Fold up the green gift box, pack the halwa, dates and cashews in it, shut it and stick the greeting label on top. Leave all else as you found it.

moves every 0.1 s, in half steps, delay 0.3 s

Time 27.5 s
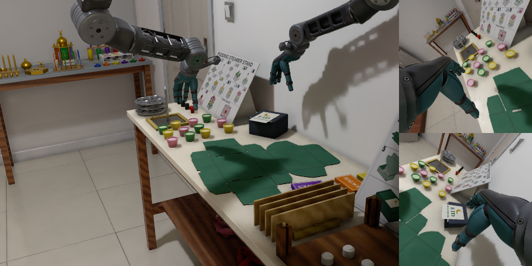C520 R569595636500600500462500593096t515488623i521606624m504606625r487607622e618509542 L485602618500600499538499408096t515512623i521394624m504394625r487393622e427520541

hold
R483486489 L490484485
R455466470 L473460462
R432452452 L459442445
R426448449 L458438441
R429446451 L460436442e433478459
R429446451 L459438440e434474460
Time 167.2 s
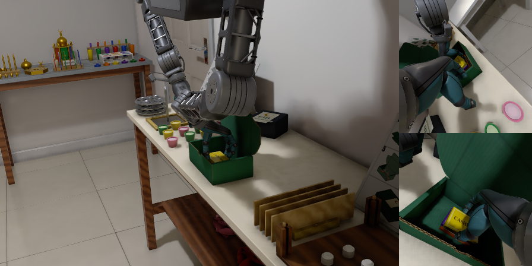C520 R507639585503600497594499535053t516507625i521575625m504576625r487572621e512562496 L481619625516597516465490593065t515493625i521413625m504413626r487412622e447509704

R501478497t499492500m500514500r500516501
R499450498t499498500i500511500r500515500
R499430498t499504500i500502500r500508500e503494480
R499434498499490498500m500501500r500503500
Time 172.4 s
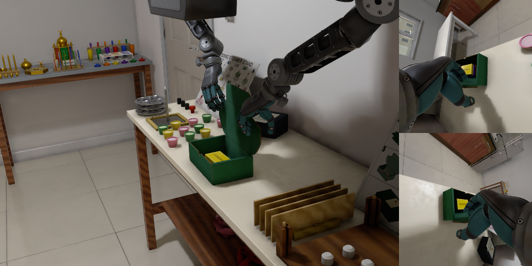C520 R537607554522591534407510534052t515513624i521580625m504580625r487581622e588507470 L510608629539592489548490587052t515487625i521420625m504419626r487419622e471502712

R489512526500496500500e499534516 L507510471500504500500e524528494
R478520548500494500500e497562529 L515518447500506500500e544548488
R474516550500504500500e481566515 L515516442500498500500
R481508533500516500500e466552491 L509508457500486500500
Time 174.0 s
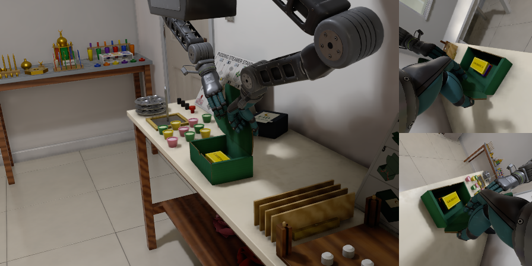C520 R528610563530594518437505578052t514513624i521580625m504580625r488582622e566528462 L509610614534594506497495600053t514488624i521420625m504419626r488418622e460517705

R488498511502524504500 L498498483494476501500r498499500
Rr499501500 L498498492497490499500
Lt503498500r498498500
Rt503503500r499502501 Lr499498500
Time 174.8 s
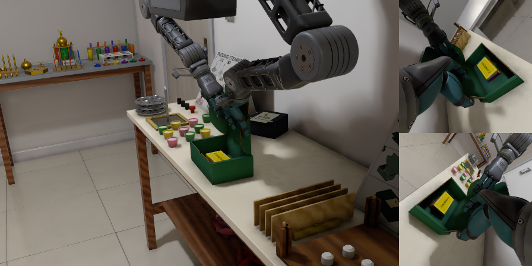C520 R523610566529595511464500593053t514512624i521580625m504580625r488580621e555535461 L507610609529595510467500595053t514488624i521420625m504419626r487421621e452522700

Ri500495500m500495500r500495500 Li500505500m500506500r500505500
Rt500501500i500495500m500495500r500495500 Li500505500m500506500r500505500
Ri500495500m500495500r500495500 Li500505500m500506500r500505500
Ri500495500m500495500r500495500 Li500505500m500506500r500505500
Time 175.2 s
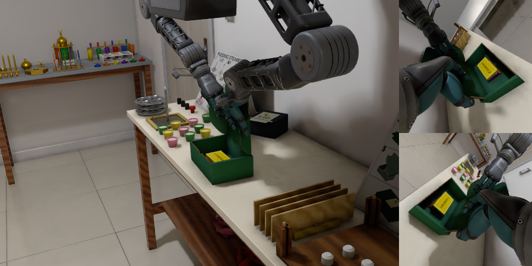C520 R523610566529595511463500593048t515512624i521575625m504575625r488576622e555535461 L507610609529595510467500595049t514489624i521424625m504425626r487425622e452522700

Ri500495500m500495500r500495500 Li500505500m500506500r500505500
Ri500495500m500495500r500495500 Li500505500m500506500r500505500
Ri500495500m500495500r499494500 Li500505500m500506500r500505500
Ri500495500m500495500r499494500 Li500505500m500506500r500505500
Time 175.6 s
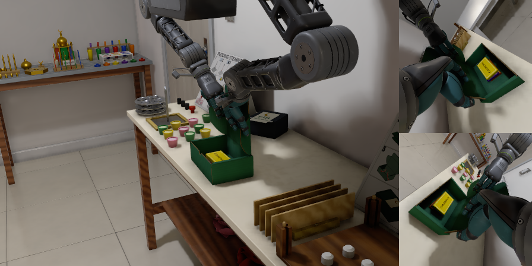C520 R523610566529595511463500593043t514511624i521569625m504569625r488572622e555535461 L507610609529595510467500595043t514489624i521430625m504432626r487430622e452522700

Ri500495500m500495500r499494500 Li500505500m500506500r500505500
Ri500495500m500495500r500493499 Li500505500m500506499r500505500
Ri500495500m500495500r500493499 Li500505500m500506499r500505500
Ri500495500m500495500r500493499 Li500505500m500506500r500505500
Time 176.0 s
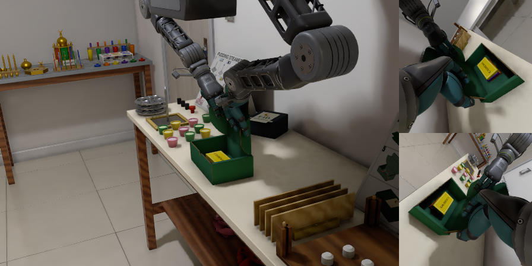C520 R523610566529595511463500593037t513511624i521563625m504563625r488567622e555535461 L507610609529595510467500595036t514489624i521436625m504439626r487436622e452522700

Ri500494500m500495500r500494500 Li500505500r500506500
Ri500494500m500495500r500495500 Li500505500m500503500r500506500
Rt502506500i500498500m500499500r500492500 Li500506500r500506500
Rt502511499i500498498m500500499 Lt501491499i500501499r500507500
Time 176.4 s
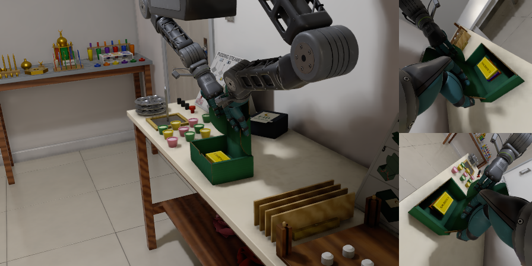C520 R523610566529595511463500593031t513511624i521557626m504557625r487560622e555535461 L507610609529595510467500595029t514489624i521442625m504446625r487442622e452522700

Rt502516498i500497497m500499498 Lt501486499i500503498m500502499
Rt502516498i500495497m500498498 Lt501481498i500504497m500503498
Lt501484498
Rt501512499i499495500m500496500r500496500 Lt501485498i500506499m500505499
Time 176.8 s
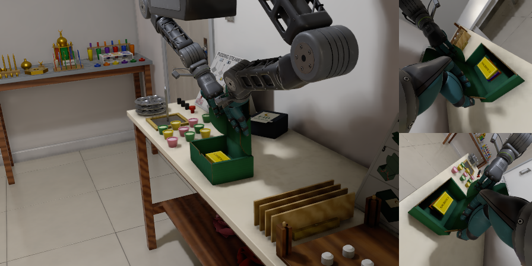C520 R523610566529595511463500593024t514514624i521552625m504554625r487552622e555535461 L507610609529595510467500595024t514488624i521448626m504449625r487449622e452522700

Rt501510499
Rt500510499i500496500m500495500 Lt500491499i500504500m500505500
Rt500510498i500495499m501495500r501497499 Lt500490498i499505499r500501499
R500500500t500506499i500497499r501498499 L500500500t500492498m500502499
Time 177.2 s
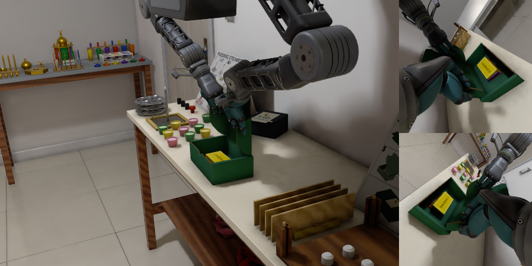C520 R523610566529595511464500593010t516525623i521547623m504551624r487550622e555534461 L507610609529595510467500594006t516474623i521452623m504453624r487452622e452522700

Rt500504499m500497500 Lt500494499m500502499
Rt500506499 Li500502499
Ri500501501 Lr501501499
Rt501508498 Li501500500
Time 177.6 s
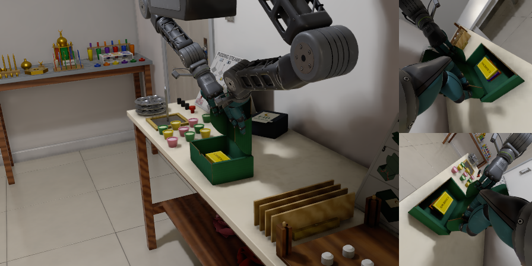C520 R523610566529595511464500593001t516529623i521544623m505546624r488548622e555535461 L507610609529595510467500594000t516471623i520457623m504455625r487452622e452522700

Rr500499499
Rt501511498i500499500 Lt500492498i500498501r500499500
Rt501511498i500497499m501498499r500498499
Rt501512497i500496498 Lt500491498i500499500
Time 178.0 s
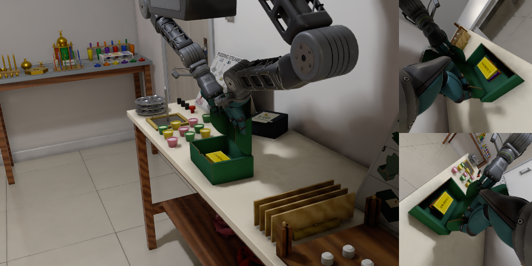C520 R523610566529595511464500593001t515528624i520542623m504545624r488547622e555534461 L507610609529595510467500594000t516472624i520458622m504455624r488453621e452522700

Rm501497498 Li500501499
Lm500503498
Rm500496498
hold
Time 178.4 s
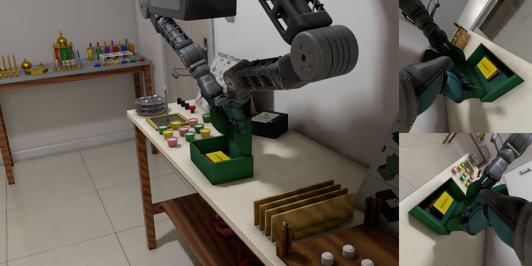C520 R523610566529595511464500593000t516530624i521543623m505546625r487548622e555534461 L507610609529595510467500594000t516471624i520456623m504455625r488452621e452522700

R497502499501502497500 L499502498501500497500i500501500
R481506499504504491500 L487506489505500488500
R463514495509508482500 L474512480508500477500
R457520491511508474500 L464520478509500470500t500491498i500503499m501504498
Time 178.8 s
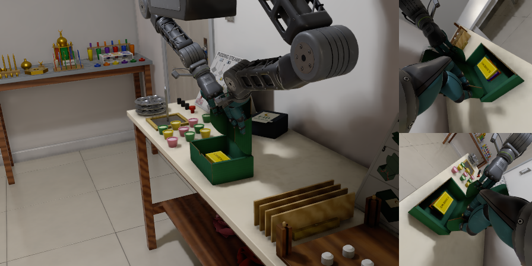C520 R523610566529595511464500593000t516530624i521544623m505546625r487548622e555534461 L507610609529595510467500595000t516471624i521456623m503455624r488452621e452522700

R460524489512504467500 L465524485511500465500t500490498i499504498
R466528491513502464500 L467526488513500464500i499505498
R467530488513500464500 L468530490513502464500t501489497
R469534489513500464500 L472532490511502465500
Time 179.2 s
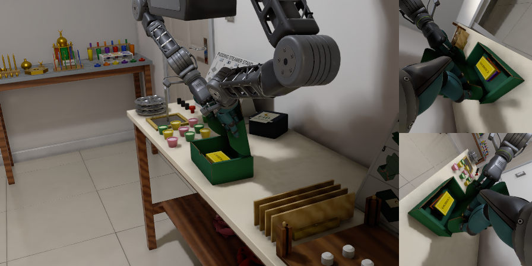C520 R517612565543589515468500595000t516530624i521544623m505545624r488546621e546537459 L503612606545588516467500594000t516470624i521456623m504456624r488452621e445525696

R475536491511500465500i499495498r500501500 L475534491511500465500
R476538492511500465500 L477536492511500465500
R480538492513500464500 L480536492514500466500
R483540493513500464500t502510497r500499499 L485538492514500466500
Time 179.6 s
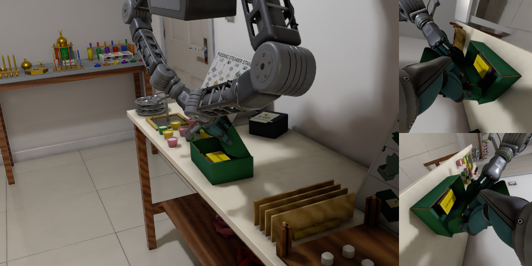C520 R512618563564573522467500595000t516530624i521544623m505545624r488546621e535541460 L497618605565573522467500595000t515470624i521456623m504456624r488452621e436528688

R486540494512500467500 L487536493510500468500
R492526497507500478500 L493524495507502478500
R497512499t502509498 Lt501491498i500503499
Rt502511497 Lt501493498i500502499m501502499
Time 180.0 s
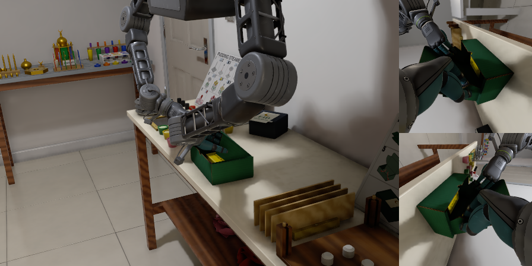C520 R508625562580553528467500594000t516531623i521544623m505545624r488547621e528547466 L494625603580552528467500594000t515470624i521456623m504456624r488452621e435535680

hold
R501502497t502508498i499497498m500498499
R502502495t501503500i500499500m500499500
R504500491t500499500i500501500m500501500r500501500
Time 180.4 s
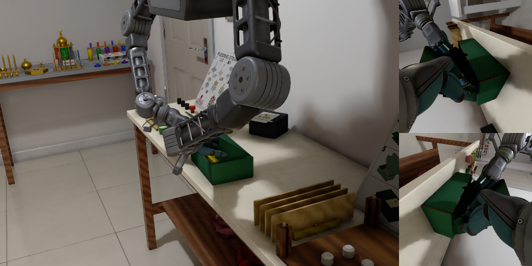C520 R507627562584546529467500594000t516530624i521544623m505545624r488546621e525550470 L493626603584546529468500595000t516470624i521456623m504456624r488452621e436539677

R505500488500502500500t500497500i500502501m500503500r500504500
R504502486t500494500i500504501m500506501r500504500
R502502487t500484500i501526501m500527502r498525500
R497500486t500475501i501544498m500541498r498538499 Li500501500
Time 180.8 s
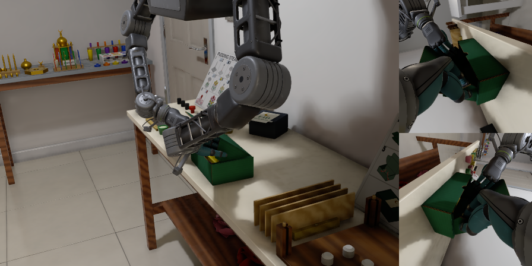C520 R507627561583547529467500594001t515530624i522546624m504546625r487547621e525550469 L493626603584546529468500595000t516470624i521457623m505456624r488452621e436539677

R478492484499500498500t500467500i499549496m500540498r500540500e497498499 Lt501492498
R456482485501500497500t500474499i498534498m500530498r502532500
R435472480501502497500t500487499i499514500m500515500r502516500 Li499502499
R429468477501502497500t500499500i500502502r501507500
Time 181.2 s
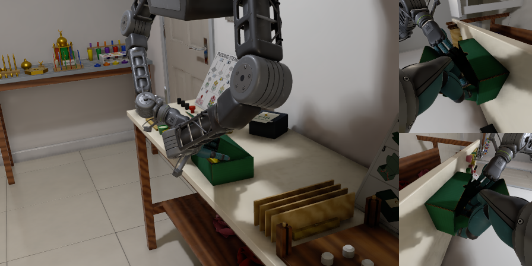C520 R508627559584546529468500595038t515516624i522567627m504570627r486569621e525549468 L493626603584546529468500595000t516470624i521457623m505456624r488452621e436539677

R449476484501500497500
Rt500503500
hold
R500500500
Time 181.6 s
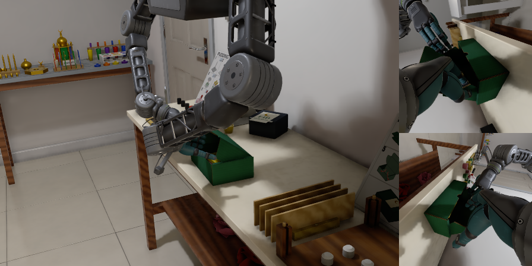C520 R494621554585545528468500595093t515492624i521600625m504599625r488599621e520548468 L493626603584546529468500595000t516470624i520455624m504455624r488452621e436539677

R501500493499502503500
R513498459496516509500
R526496425491530518500
R539492407488538524500
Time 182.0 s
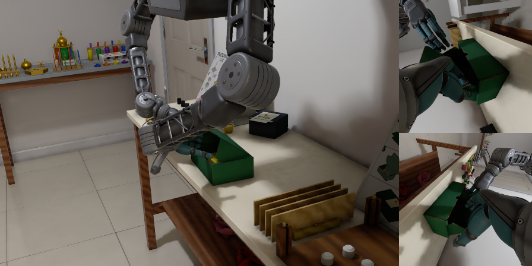C520 R494620554585544529468500595090t515495624i521600626m504599625r488600621e519548468 L493626603584547529468500595000t516470624i520455624m504455624r488452621e436539677

R550488415490542528500
R552486443490542528500
R548484475489542526500
R550482501489542526500
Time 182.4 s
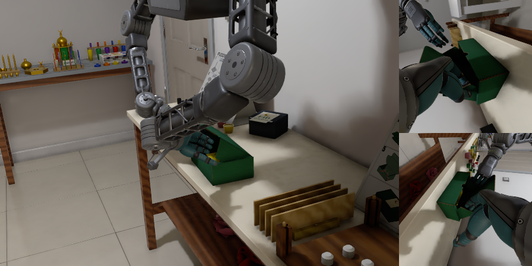C520 R500620538582557508488503599090t515495624i521600626m504600625r488600621e520542461 L493626603584546529468500595000t516470624i520455624m504455624r488452621e436539677

R553480510489542526500 Li500503499
R560480516489542526500
R564480518489540526500e512508505 Lm500503498
R565480520489540526500e512514510
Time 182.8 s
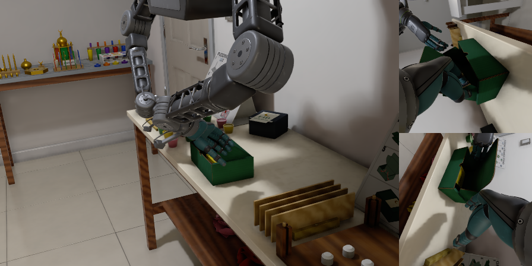C520 R510617533567571480517511598090t515495624i521599626m504600625r488600621e523536455 L493626603584546529468500595000t516470624i520455624m504455624r488452621e436539677

R562484519489540526500e508518516
R555490523490540528500e503524523 Lt502492498i500503498
R553494528491540530500e504530529 Lt502493499i500503499
R552498543494538531500
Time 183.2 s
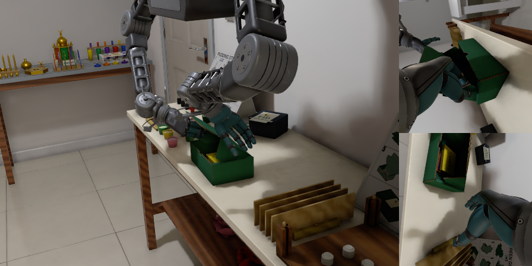C520 R522613535544579457542525588090t515495624i521599626m504600625r488600621e525537456 L493626603584547529468500595000t516470624i521456624m504455624r488452621e435539677

R546498557494538532500 Li499503499
R539500574495536534500
R533500584498536535500 Lt502491497i499503498
R524500589498536535500 Lt502493498i500503499
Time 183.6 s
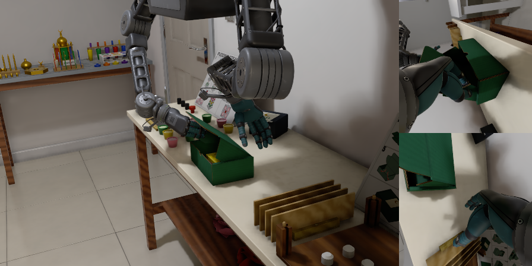C520 R532612542512582444557540571090t515495624i521599626m504600625r488600621e526543462 L493626603584547529468500595000t516470624i521456624m504455624r488452621e436538677

R514500587497536533500
R500502586496536531500
R491504582499532528500 Lt502492498i499504498m501504498
R479508581500526522500 Lt502493498
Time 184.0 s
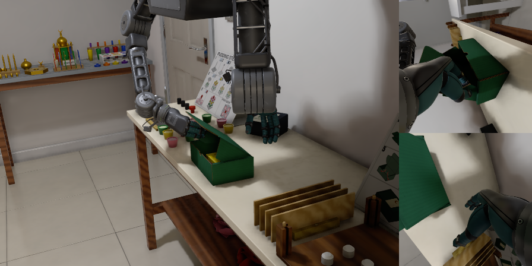C520 R536612559477579443562557554090t515495624i521599626m504600625r488600621e523556480 L493626603584546529468500595000t516469624i521455624m504455624r488452621e436539677

R471512578502520517500 Lm500503498
R464518578504518516500 Li499503499m500503499
R463524571504518516500
R464534553503518514500e491504539
